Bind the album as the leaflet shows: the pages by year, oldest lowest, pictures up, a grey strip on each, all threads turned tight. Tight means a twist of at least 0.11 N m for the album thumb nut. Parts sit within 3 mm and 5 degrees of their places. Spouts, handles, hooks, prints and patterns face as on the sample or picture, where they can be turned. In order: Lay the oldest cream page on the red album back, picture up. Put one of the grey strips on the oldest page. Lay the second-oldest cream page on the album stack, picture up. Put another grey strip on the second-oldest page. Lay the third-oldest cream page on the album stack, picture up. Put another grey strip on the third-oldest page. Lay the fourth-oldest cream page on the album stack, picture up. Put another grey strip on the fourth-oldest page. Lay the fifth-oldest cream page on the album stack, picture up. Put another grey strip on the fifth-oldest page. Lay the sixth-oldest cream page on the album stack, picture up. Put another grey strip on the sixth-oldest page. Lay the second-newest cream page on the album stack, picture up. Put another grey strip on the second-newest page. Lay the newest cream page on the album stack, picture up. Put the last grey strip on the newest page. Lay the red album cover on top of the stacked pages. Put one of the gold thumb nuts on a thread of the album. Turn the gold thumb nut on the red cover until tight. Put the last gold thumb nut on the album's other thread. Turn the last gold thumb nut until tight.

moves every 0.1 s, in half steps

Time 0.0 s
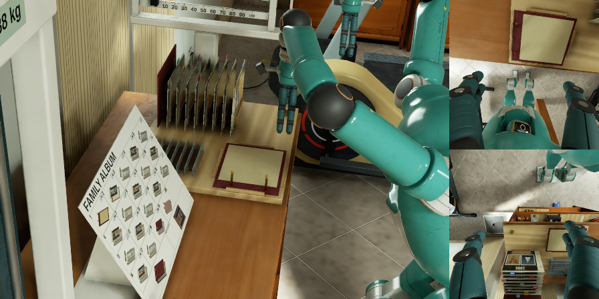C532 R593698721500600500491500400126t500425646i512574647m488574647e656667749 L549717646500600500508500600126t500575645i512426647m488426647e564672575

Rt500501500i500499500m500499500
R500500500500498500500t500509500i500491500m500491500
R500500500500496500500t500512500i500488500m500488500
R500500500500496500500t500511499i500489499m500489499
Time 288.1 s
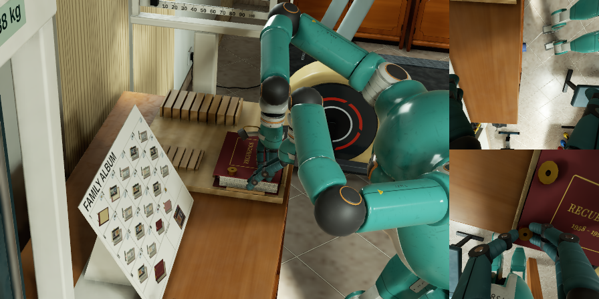C532 R541757641501600501478499598016t500483645i512516646m488516646e549682712 L553738590499600500599501486126t500600627i512399630m488400630e565695518

hold
hold
R500500500500500500500t500506498i500497500m500495499
R500500500500494500500t500502500i500499500m500498500
R503500501500456500500t500499500i500501500m500501500
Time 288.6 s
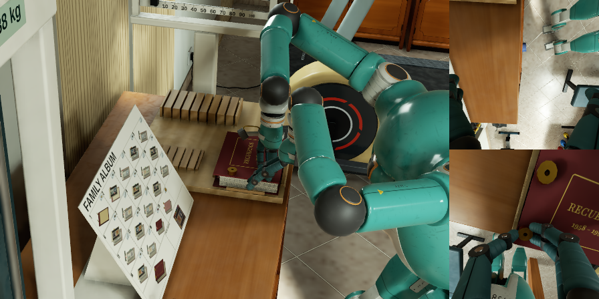C532 R541757641501600501479499598017t500483645i512517646m488517647e549682712 L553738590499600500599501485126t500600627i512399630m488400630e565695518

R503500501500414500500t500498500i500502500m500502500e499506503
R500500500500392500500t500497500i500503500m500504500
R500500500500388500500t500497500
R501500502500388500500e498510505
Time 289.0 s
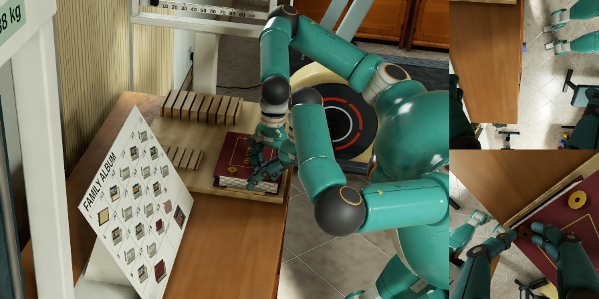C532 R541757641501600501419500559023t500479646i512520646m488520647e549684712 L553738591499600500599501485126t500600627i512399630m488400630e565695518

R501500502500388500500t500498500i500501500m500502500
R500500500501388502500i500501500
R500502500500388500500t500499500i500501500e497510503
R498500501500390500500i500501500
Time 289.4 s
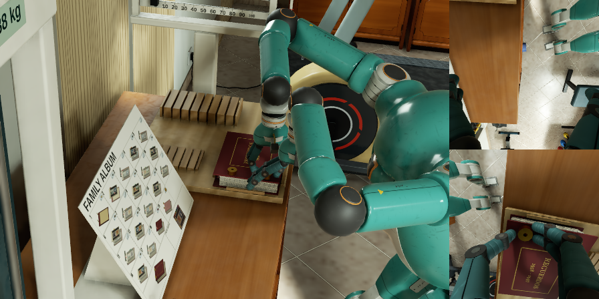C532 R541758641501600502402501479027t500478646i512521646m488521647e548686713 L553738590499600500599501486126t500600627i512399630m488400630e566695518

R498498501500390500500i500501500
R501500502500388500500e498510501
R498500501500386500500
R498500501500388500500
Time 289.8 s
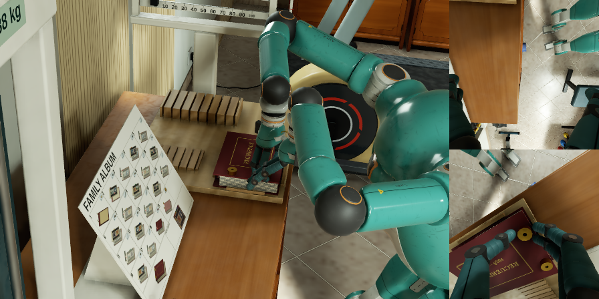C532 R541757641500600502441502419027t500477646i512522646m488522647e548689714 L553738590499600500599501485126t500600627i512399630m488400630e566695518

R500500500500390500500e498508501
R500500500500388500500
R500500500500388500500
R498500501500390500500e498510501
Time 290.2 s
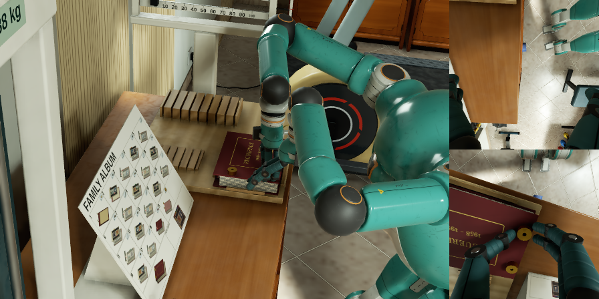C532 R541757641500600502520501402028t500477646i512522646m488522647e547691714 L553738590499600500599501485126t500600627i512399630m488400630e566695518

R497500499500390500500
R499500498500388500500e499506498
R500500500500386500500
R500500500500390500500
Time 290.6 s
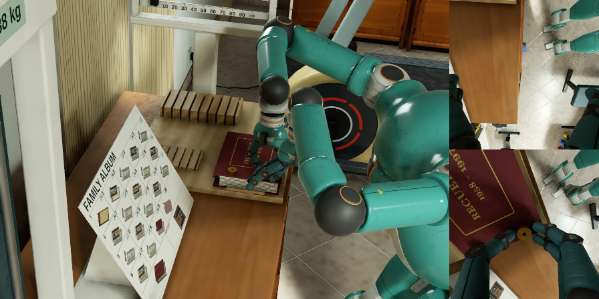C532 R541757641501600502591500458028t500477646i512522646m488522647e547693714 L553738590500600500599501485126t500600627i512399630m488400630e565695518

R499500498500388500500e497506499
R499500498500388500500
R500500500499388503500
R500500500498390501500
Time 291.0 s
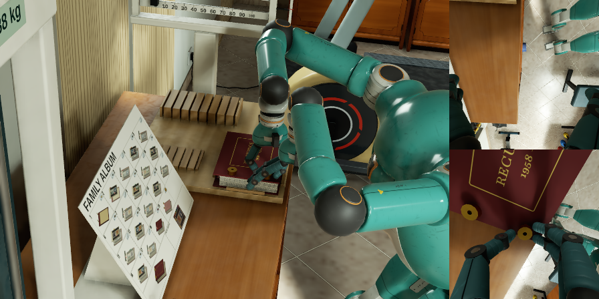C532 R540757641501600502595499530028t500477646i512522646m488522647e546695714 L553738590499600500599501486126t500600627i512399630m488400630e566695518

R502500499500390500500e498508501
R502500499500390500500
R502500499501396502500t500505500i500496500m500496500
R500500500500434500500t500506500i500495500m500495500e498504496
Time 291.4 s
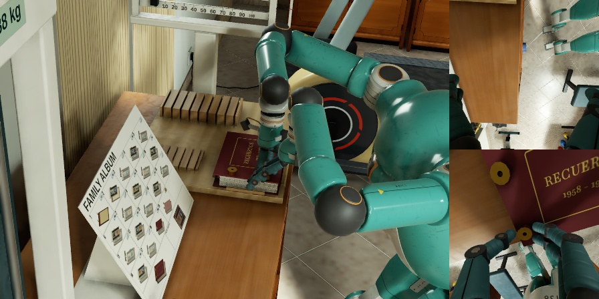C532 R541757641501600501543498590027t500477646i512522646m488522647e546698714 L553738590499600500599501486126t500600627i512399630m488400630e566695518

R500500500500478500500t500506500m500495500
Rt500501500i500495500m500495500
R500500500500510500500t500504498i500499499m500498499
R500500500500550500500t500508496i500496498m500496498
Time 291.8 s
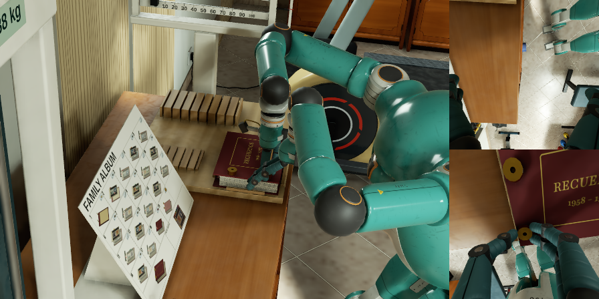C532 R541757641501600502528498596018t500481646i512517647m488517647e546697714 L553738590499600500599501485126t500600627i512399630m488400630e565695518

R500500500500590500500t500513495i500493497m500493497e501492497
R498500501500606500500m500492497
R499500503500610500500i500493498e503488503
R501500502500612500500
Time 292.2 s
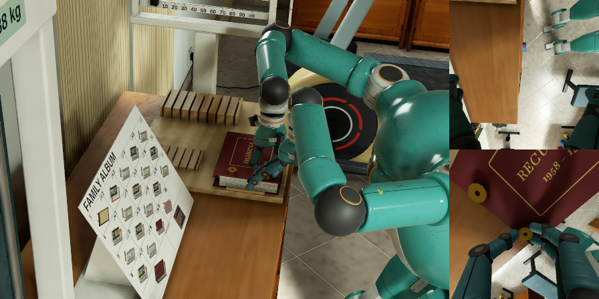C532 R540758641500600502579499561016t500484645i512516646m488516646e546696714 L553738590499600500599501485126t500600627i512399630m488400630e566695518

R501500502500612500500
R501500502499610498500e503488501
R503500501499612498500
R503498501500612500500
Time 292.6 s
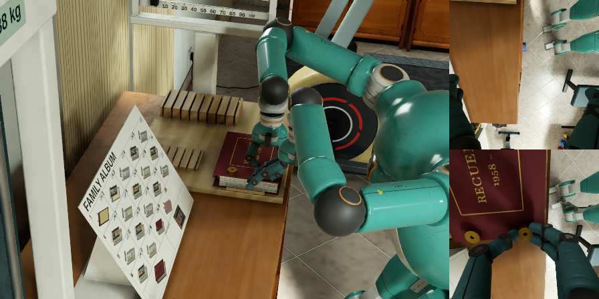C532 R540758641501600502596500472016t500483645i512516646m488516646e547693714 L553738591500600500599500485126t500600627i512399630m488400630e565695518

R503500501500610500500e504486500
R503500501500610500500
R502500499500612500500
R502500499499610498500
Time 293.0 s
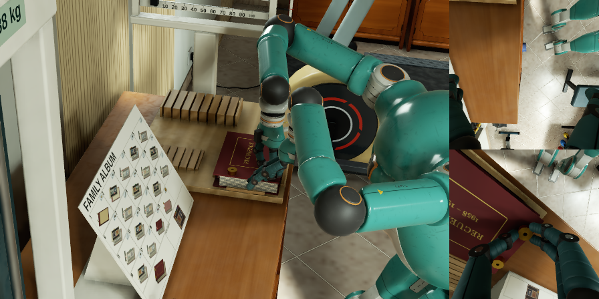C532 R541758641500600502544502410016t500483645i512516646m488516646e547691714 L553738591499600500599501485126t500600627i512399630m488400630e565695518

R502500499499610498500e504486498
R504500498500612500500
R503500497500612500500
R501500497500612500500
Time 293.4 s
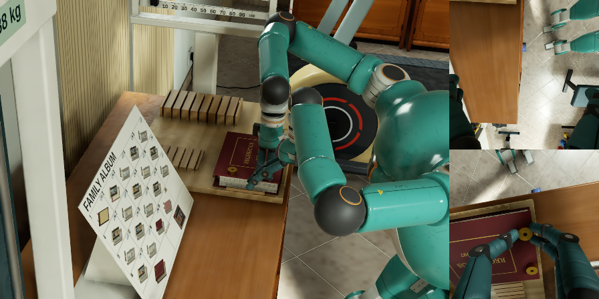C532 R541758642501600502464502407016t500483645i512516646m488516646e548689714 L553738591499600500599501485126t500600627i512399630m488400630e565695518

R501500497500610500500
R501500497500610500500e503486497
R501500497500610500500
R501500497500612500500
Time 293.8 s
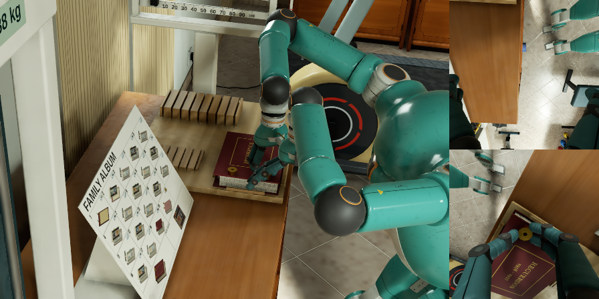C532 R541758641501600502411501455016t500483645i512516646m488516646e548687713 L553738591499600500599501485126t500600627i512399630m488400630e565695518

R499500498500610500500
R499500498500612500500e503486497
R499500498500612500500
R499500498500612500500
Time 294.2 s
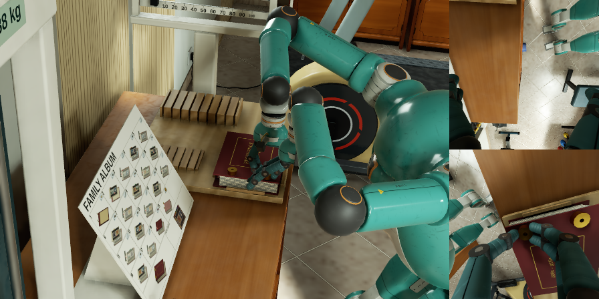C532 R541758641501600502410500545016t500483645i512516646m488516646e549684712 L553738590499600500599501486126t500600627i512399630m488400630e566695518

R499500498500610500500e503488497
R499500498500612500500
R497500499500604500500
R498500501500566500500
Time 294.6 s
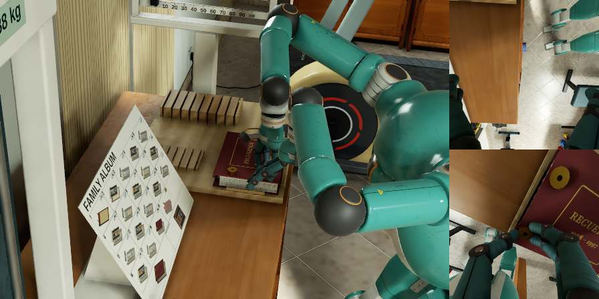C532 R541758641501600501470499595016t500484645i512516646m488516646e549682712 L553738591499600500599501485126t500600627i512399630m488400630e565695518

hold
R500500500500504500500
hold
hold
Rt500508497i500494498m500494498
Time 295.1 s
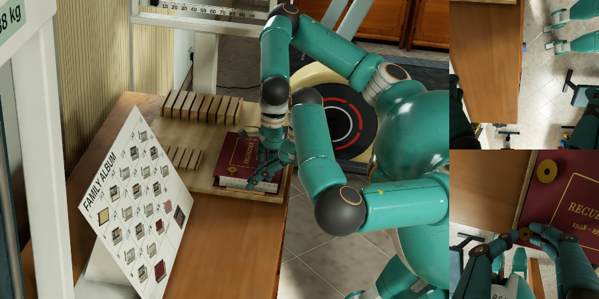C532 R541758641501600501481499598016t500484645i512516646m488516646e549682712 L553738591499600500599501485126t500600627i512399630m488400630e565695518

R500500500500494500500t500503499i500498499m500498499
R501500502500460500500t500499500i500501500m500501500e502496499
R503500501500420500500t500498500i500502500m500502500
R503500501500400500500t500497500i500503500m500503500
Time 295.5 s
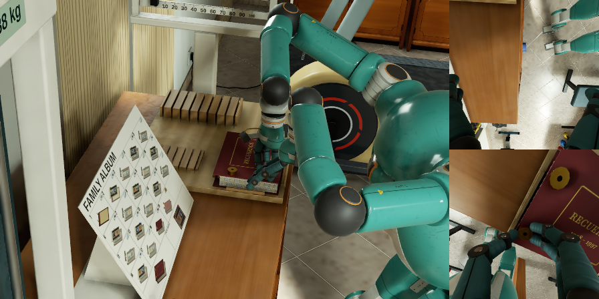C532 R541758641501600502452499588020t500481645i512518646m488517646e549682712 L553738590499600500599501485126t500600627i512399630m488400630e565695518

R500500500500396500500t500497500i500503500m500504500
R500500500500396500500e497510503
R500500500500396500500t500498500
R501500502500394500500t500498500
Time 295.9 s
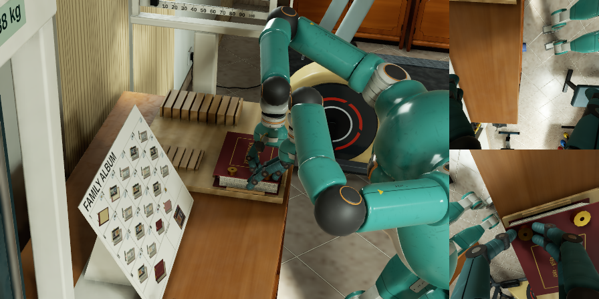C532 R541758641501600502408500538025t500479646i512521646m488521646e548685713 L553738591499600500599501485126t500600627i512399630m488400630e566695518

R501500502500396500500i500501500e500506504
R498500501500396500500
R500500500500394500500m500501500
R500500500500396500500
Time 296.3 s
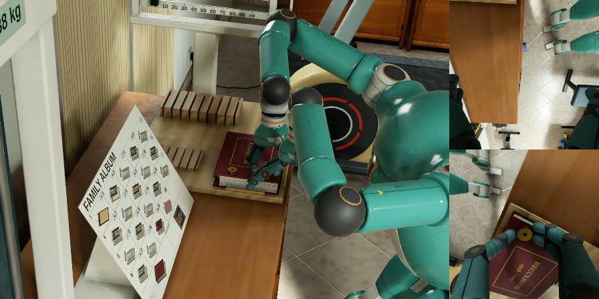C532 R541758641501600502412501453028t500477646i512522646m488521646e548687713 L553738590499600500599501485126t500600627i512399630m488400630e565696518

R499500503500396500500e500506504
R498500501500396500500
R500500500500396500500
R500500500500396500500e499506503
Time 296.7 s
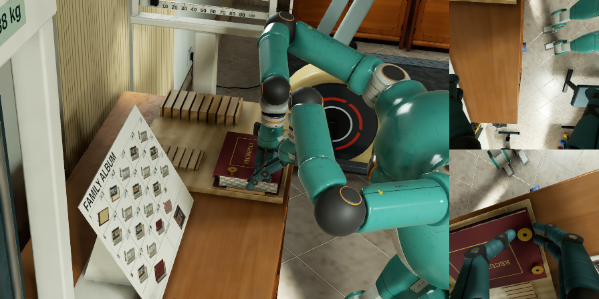C532 R541758641501600502461502408028t500477646i512522646m488522646e548690714 L553738590499600500599501486126t500600627i512399630m488400630e565695518

R498500501500396500500
R498500501500396500500
R499500498500396500500
R499500498500394500500e497506499
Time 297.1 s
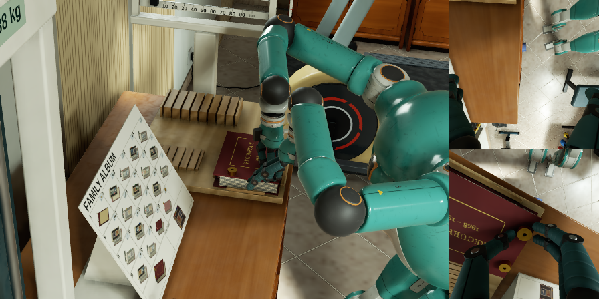C532 R541758641501600502546501411028t500477646i512522646m488522646e547692714 L553738591499600500599501485126t500600627i512399630m488400630e565695518

R500500500500396500500
R500500500500396500500
R500502500500396500500
R497500499498394501500e499508503
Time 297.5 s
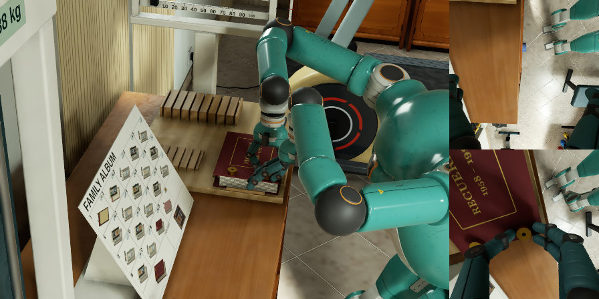C532 R541758641501600502595500469028t500477646i512522646m488522646e547694714 L553738590499600500599501485126t500600627i512399630m488400630e566695518

R499500498498396501500
R500500500501396502500e498502496
R500500500501396502500
R500500500500396500500
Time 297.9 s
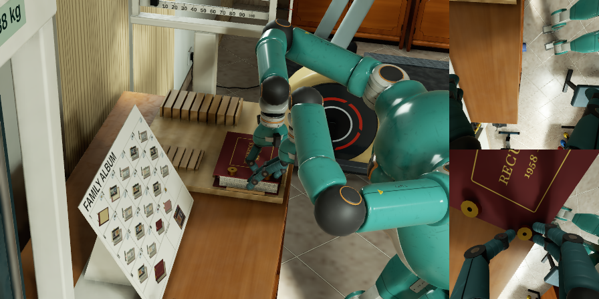C532 R541758641500600502589499545028t500477646i512522646m488522646e546695714 L553738590499600500599501485126t500600627i512399630m488400630e565695518

R502500499500396500500
R502500499500396500500e498504496
R502500499500402500500t500504500i500496500m500497500
R500500500500442500500t500505500m500496500
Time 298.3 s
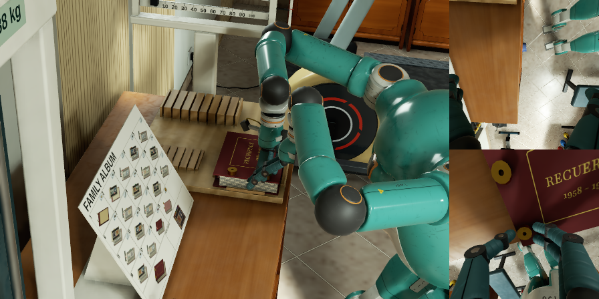C532 R541757641501600502533498594027t500478646i512521646m488522646e546697714 L553738590499600500599501486126t500600627i512399630m488400630e566695518

Rt500505500i500496500
Rt500505500i500496500m500496500
R500500500500510500500t500500499i500496500m500496500
R500500500500548500500t500499499m500496500
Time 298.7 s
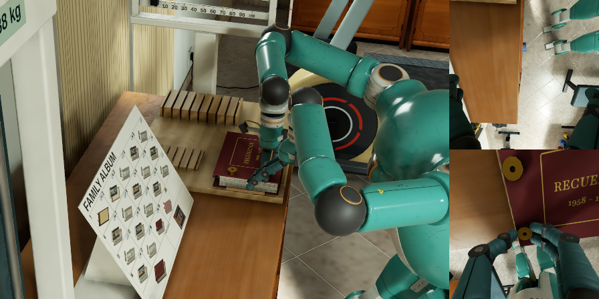C532 R541758641501600502528498596019t500481646i512517647m488517646e546697714 L553738590499600500599501485126t500600627i512399630m488400630e566695518

R500500500500588500500t500506498i500498499m500499499
R500500500500608500500t500511497i500496498m500497498e503486501
R500500500500612500500t500512497i500495498
R501500502500612500500t500509497m500496499
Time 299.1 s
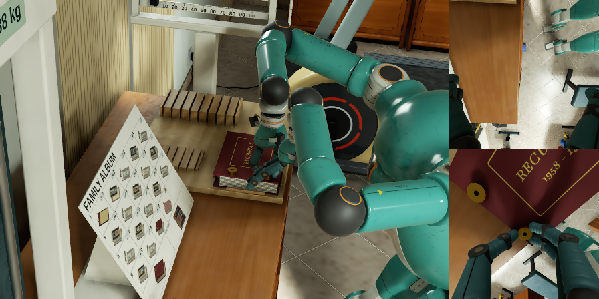C532 R541758641500600502585499553017t500483645i512516646m488516646e546695714 L553739590500600500599500485126t500600627i512399630m488400630e565695518

R501500502500612500500t500509497i500494498m500495499
R501500502499612498500t500510496i500493497m500494498e503488501
R503500501499610498500t500512495i500492497
R503500501500610500500m500494498
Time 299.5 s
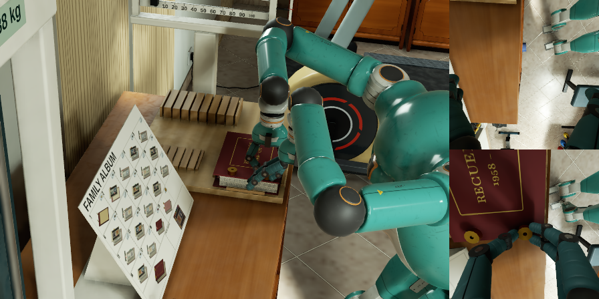C532 R540758641501600501596500473016t500483645i512516646m488516646e547693714 L553738591500600500599501485126t500600627i512399630m488400630e565696518

R503500501500610500500e504488498
R503500501499610498500
R504500500499612498500
R504500498500612500500
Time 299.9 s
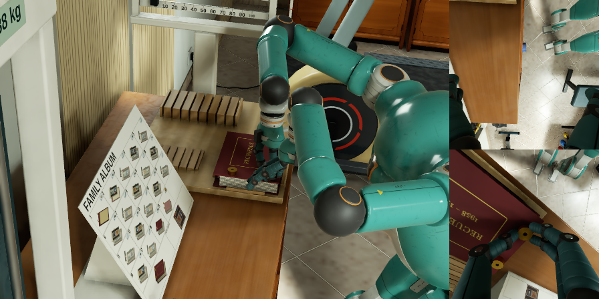C532 R541758641500600501544501410016t500483645i512516646m488516646e547692714 L553738591499600500599501485126t500600627i512399630m488400630e565696518

R504500498500610500500e503484497
R504500498499612498500
R504500498499612498500
R503500497499612498500
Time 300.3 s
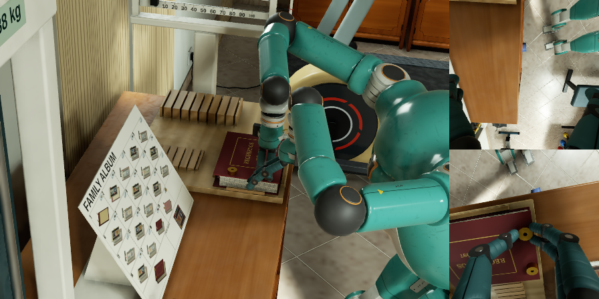C532 R541758642501600502463502407016t500483645i512516646m488516646e548689714 L553738591499600500599501486126t500600627i512399630m488400630e565695518

R503500497500610500500e502486495
R501500497500610500500
R501500497500610500500
R501500497500610500500
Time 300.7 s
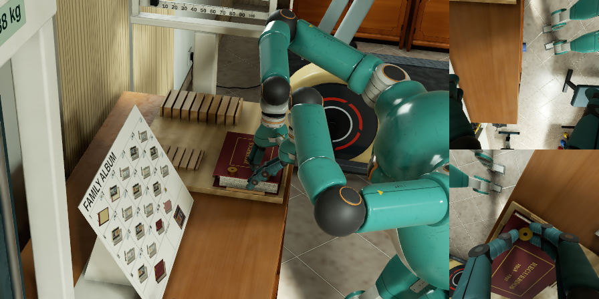C532 R541758641501600502407501463016t500483645i512516646m488516646e548687713 L553738591499600500599501485126t500600627i512399630m488400630e565696518

R501500497500612500500e502486495
R501500497500610500500
R499500498500612500500
R499500498500612500500e502488495
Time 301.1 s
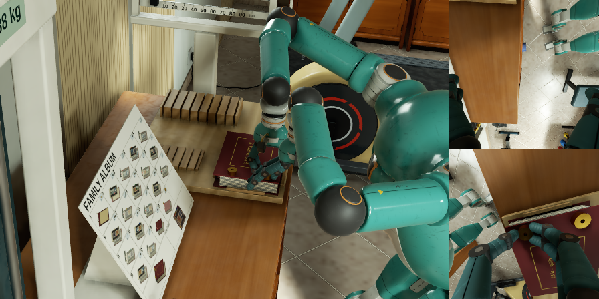C532 R541758641501600502410500544016t500484645i512516646m488516646e548685712 L553738590499600500599501486126t500600627i512399630m488400630e566695518

R499500498500612500500
R499500498500610500500
R498500501500604500500t500510497i500491497m500493498e504488498
R498500501500566500500
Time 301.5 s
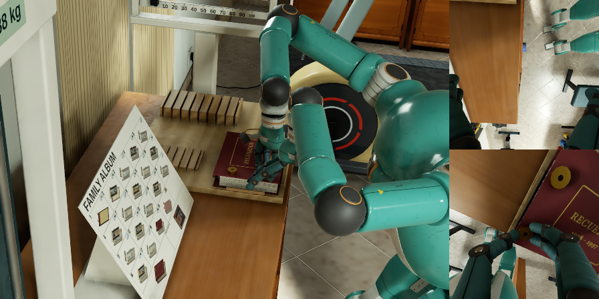C532 R541758641501600502461499592016t500484645i512517646m488516646e549682712 L553738590499600500599501485126t500600627i512399630m488400630e566695518

R500500500500526500500
hold
hold
Rt500508497i500493498m500495498
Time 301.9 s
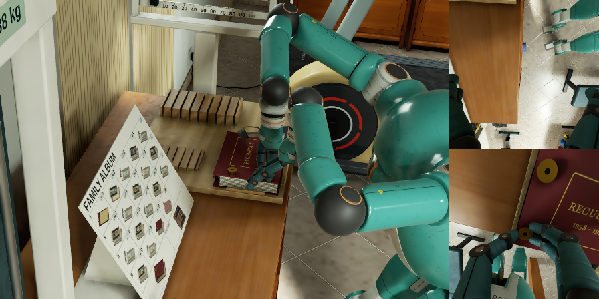C532 R541758641501600502481499598016t500483645i512516646m488516646e549682711 L553738591499600500599501485126t500600627i512399630m488400630e566695518

R500500500500494500500t500503499i500498499m500498499
R501500502500458500500t500499500i500501500m500501500
R503500501500418500500t500498500i500502500m500502500
R503500501500400500500t500497500i500503500m500504500e499506503
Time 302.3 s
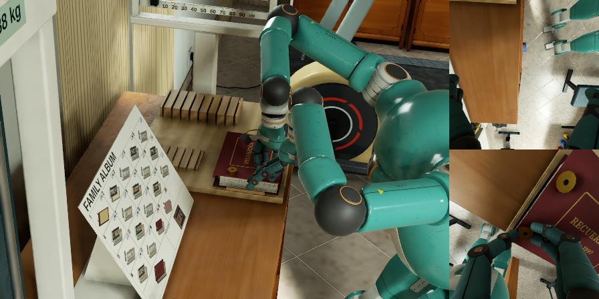C532 R541758641501600502444499583020t500481646i512519647m488518646e549683712 L553738591499600500599501485126t500600627i512399630m488400630e566695518

R500502500500398500500t500497500i500503500m500504500
R500500500500396500500t500497500
R501500502500394500500t500497500i500501500m500501500
R501500502498396501500e501508506
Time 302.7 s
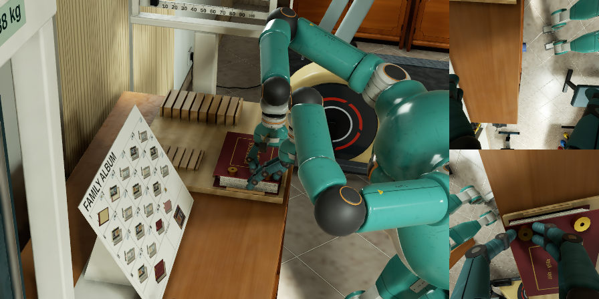C532 R541758641501600502404500529026t500478646i512521647m488521646e548686713 L553738590499600500599501485126t500600627i512399630m488400630e565695518

R499500503500396500500t500499500
R498500501500394500500
R500502500500396500500e497508499
R500502500500396500500m500501500
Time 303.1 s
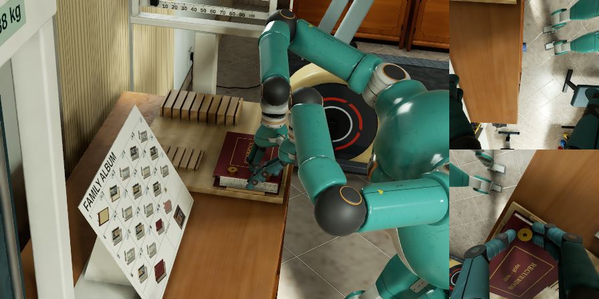C532 R541758641501600502417501445027t500478645i512521646m488521646e548687713 L553738590499600500599501486126t500600627i512399630m488400630e566695518

R500500500500396500500t500499500
R498500501500396500500
R498500501498396501500e501504502
R498500501500396500500
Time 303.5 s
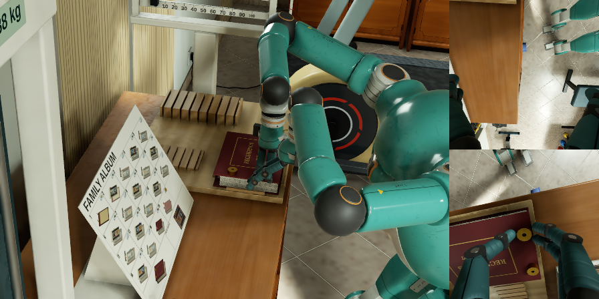C532 R541758641501600501471501404028t500477645i512521646m488521646e548689714 L553738591499600500599501485126t500600627i512399630m488400630e566695518

R500500500500396500500
R500500500500396500500i500501500
R498500501500396500500e497510499
R497500499500396500500
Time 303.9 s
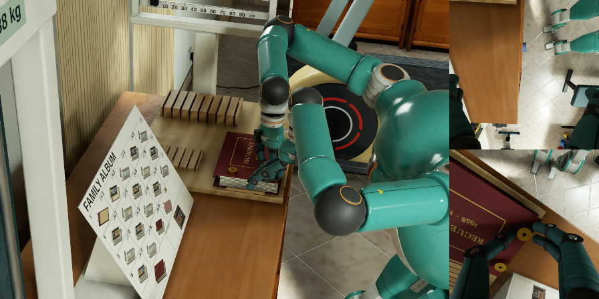C532 R541758641501600502554501416028t500477645i512522647m488522646e547692714 L553738591499600500599501485126t500600627i512399630m488400630e566695518

R499500498500394500500m500500501e498508501
R500500500498396501500
R500500500498396501500e498506501
R500500500501396502500
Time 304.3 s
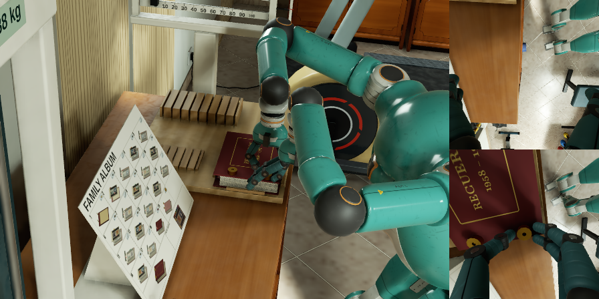C532 R541758641501600501598499479028t500477645i512522647m488522647e547694714 L553738591499600500599501485126t500600627i512399630m488400630e565695518

R499500498501396502500
R499500498500396500500e498506501
R500500500500396500500
R502500499500394500500
